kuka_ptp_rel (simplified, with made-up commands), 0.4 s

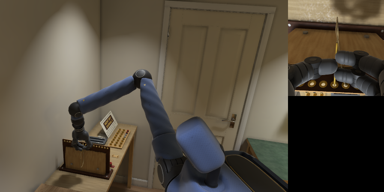R joints -3 123 -20 107 -68 14 130, 476 -829 215, -10 -23 -97, 91 -42 0, 0, tips 0 -9 159, 15 8 160, -15 8 160. Torso joints 645. Base. Camera 442 475 1073, -26 -91 -33, -97 25 7

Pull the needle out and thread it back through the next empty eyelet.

PTP_REL {A1 -11.61, A2 4.16, A3 5.48, A4 2.74, A5 -3.65, A6 -9.55, A7 7.53}
SET_index({index_x 0.0, index_y -1.0, index_z 0.0})
